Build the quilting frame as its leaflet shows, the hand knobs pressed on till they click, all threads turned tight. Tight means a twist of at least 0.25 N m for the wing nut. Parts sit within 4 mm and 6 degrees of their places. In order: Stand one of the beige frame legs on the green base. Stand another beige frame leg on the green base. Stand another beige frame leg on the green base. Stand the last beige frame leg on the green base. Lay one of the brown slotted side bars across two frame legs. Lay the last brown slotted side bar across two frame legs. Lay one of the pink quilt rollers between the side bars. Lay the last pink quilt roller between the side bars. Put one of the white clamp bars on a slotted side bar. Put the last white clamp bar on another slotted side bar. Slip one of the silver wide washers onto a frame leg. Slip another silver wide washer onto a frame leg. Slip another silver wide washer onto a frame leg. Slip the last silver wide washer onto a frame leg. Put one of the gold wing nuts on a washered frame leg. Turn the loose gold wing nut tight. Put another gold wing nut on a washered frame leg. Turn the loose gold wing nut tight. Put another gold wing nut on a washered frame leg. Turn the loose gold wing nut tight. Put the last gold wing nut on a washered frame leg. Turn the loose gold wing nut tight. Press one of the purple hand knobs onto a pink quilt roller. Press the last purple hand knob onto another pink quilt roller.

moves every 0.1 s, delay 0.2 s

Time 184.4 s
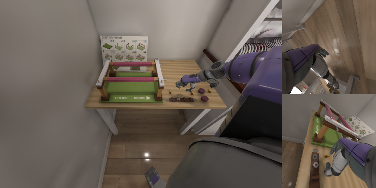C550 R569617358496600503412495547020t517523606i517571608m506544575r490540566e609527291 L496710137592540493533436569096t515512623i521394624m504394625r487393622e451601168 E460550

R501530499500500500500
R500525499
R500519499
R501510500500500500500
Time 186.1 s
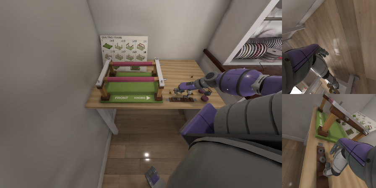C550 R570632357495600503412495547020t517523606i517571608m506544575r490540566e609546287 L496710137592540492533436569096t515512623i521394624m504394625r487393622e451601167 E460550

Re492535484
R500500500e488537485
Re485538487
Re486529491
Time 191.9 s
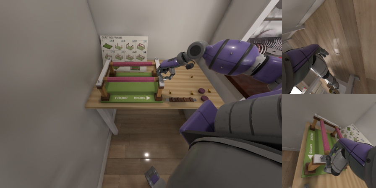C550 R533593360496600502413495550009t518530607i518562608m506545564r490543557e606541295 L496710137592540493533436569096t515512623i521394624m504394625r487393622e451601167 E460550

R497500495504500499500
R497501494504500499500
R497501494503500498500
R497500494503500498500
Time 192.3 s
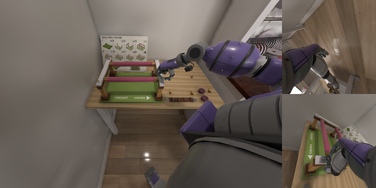C550 R531593358497600507414494550009t518530607i518562608m506545564r490543557e607542293 L496710137592540493533436569096t515512623i521394624m504394625r487393622e451601167 E460550

R496500495503500498500
R497501496503500499500
R499502498
R500503500
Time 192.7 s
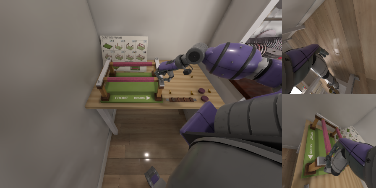C550 R530593357500599511414494550009t518530607i518562608m506545564r490543557e608542292 L496710137592540493533436569096t515512623i521394624m504394625r487393622e451601167 E460550

R500504500
R500503500
R500503500
R500503500
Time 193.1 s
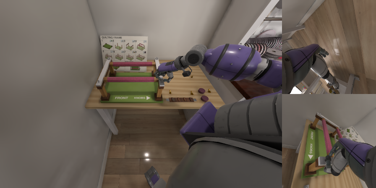C550 R530595356500599512414494550009t518530607i518562608m506545564r490543557e608542292 L496710137592540493533436569096t515512623i521394624m504394625r487393622e451601167 E460550

R500504500
R500504500
R500504500
R500504500
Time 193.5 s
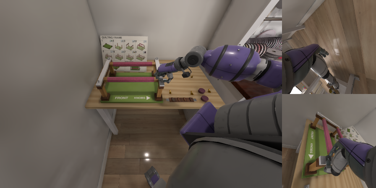C550 R530596356500599512414494550009t518530607i518562608m506545564r490543557e608542292 L496710137592540493533436569096t515512623i521394624m504394625r487393622e451601167 E460550

R500504500
R500503500
hold
hold
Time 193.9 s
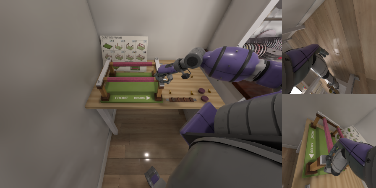C550 R530598356500599512414494550009t518530607i518562608m506545564r490543557e608542292 L496710137592540493533436569096t515512623i521394624m504394625r487393622e451601167 E460550

R500499500t499502498
Rt499501499i500498499
R500498500t500499500i500501500
R500496500e500505498
R503488500499502501500t500498500i500502500
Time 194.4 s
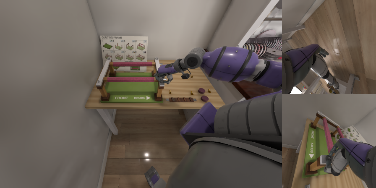C550 R530598356500599512414494550009t517530607i518563608m506545564r490543557e608542292 L496710137592540493533436569096t515512623i521394624m504394625r487393622e451601167 E460550

R507483499498506503500t500496500i500505500m500500502r500499502
R519495498495516508500t499494500i499508500m500499505r500499505
R530511498493526513500m500499507r500499505e510518464
R537522497491531515500m500500506r500499505e509522458
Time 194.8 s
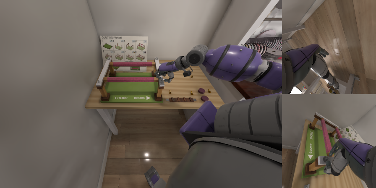C550 R531593356498599511416493553013t518527607i518565608m506545565r490543557e608543290 L496710137592540493533436569096t515512623i521394624m504394625r487393622e451601168 E460550

R538525496491533516500i500500499m500500504r500499504e506523456
R538527496491533515500m500500503r500499503e502523459
R537530496491532515500e500517465
R537539496491532515500e502504473
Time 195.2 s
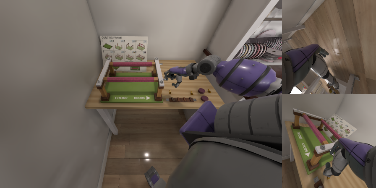C550 R544600355481598503446487583020t517523607i517571608m506544572r490541564e612551274 L496710137592539493533436569096t515512623i521394624m504394625r487393622e451601168 E460550

R535548496492530514500r500500501e502498483
R526553497494522511500
R516552498496514507500
R508543499498507503500
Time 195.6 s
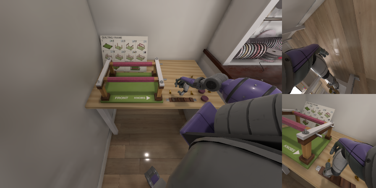C550 R560619353460591505495493600020t517522607i517571607m506544574r490540566e612556262 L496710138592540493533436569096t515512623i521394624m504394625r487393622e452601168 E460550

R503530499
R500515500
hold
R500500500
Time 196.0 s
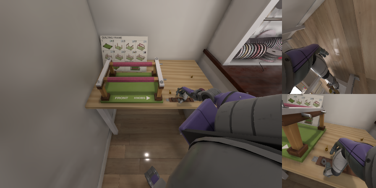C550 R563633353456589506504496600020t517522607i517571607m506544574r490540566e610561263 L496710137592540493533436569096t515512623i521394624m504394625r487393622e452601168 E460550

hold
hold
Re497508495
Re492517489
R500500500e488524485
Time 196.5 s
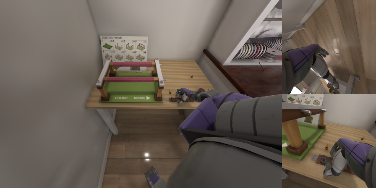C550 R563635353456590506504495600020t517522607i517571607m506544574r490540566e609563262 L496710137592540493533436569096t515512623i521394624m504394625r487393622e451601168 E460550

Re485526485
hold
Re494509495
hold
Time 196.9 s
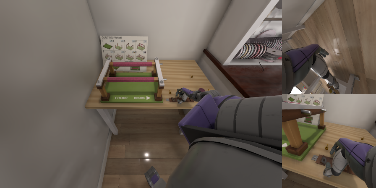C550 R563635353456590506504495600020t517522607i517571607m506544574r490540566e605570258 L496710137592540493533436569096t515512623i521394624m504394625r487393622e451601167 E460550

hold
R500500500
hold
R497503500
R493507501e499502504
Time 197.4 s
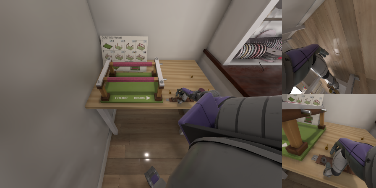C550 R563635353456590506504495600020t517522607i517571607m506544574r490540566e603573256 L496710137592540493533436569096t515512623i521394624m504394625r487393622e451601168 E460550

R491509501e498503504
R492509501e496505503
R494509500
R496507500
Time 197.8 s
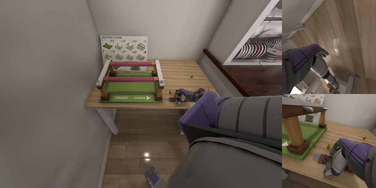C550 R560637353456590506504495600020t517522607i517571607m506544574r490540566e603574258 L496710137592540493533436569096t515512623i521394624m504394625r487393622e451601167 E460550

R498504500
hold
R500501500
hold
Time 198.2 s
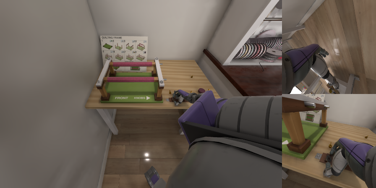C550 R559640353456590506504495600020t517522607i517571607m506544574r490540566e601576258 L496710137592540493533436569096t515512623i521394624m504394625r487393622e452601168 E460550

Rt500501499i500499500
Rt501505500i500495501
Rt501505500
Ri501495500
Rt500502500i501494500
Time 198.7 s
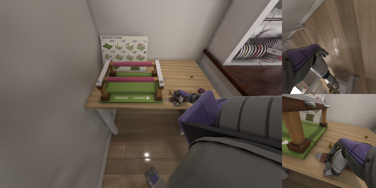C550 R559640353456590506504495600017t517524606i517569608m506544574r490540566e601576258 L496710137592540493533436569096t515512623i521394624m504394625r487393622e452601168 E460550

Rt500502500i501494500
Rt500502500i501494500
Rt500503500i501494499
R499500499500500500500t500499499i500498498
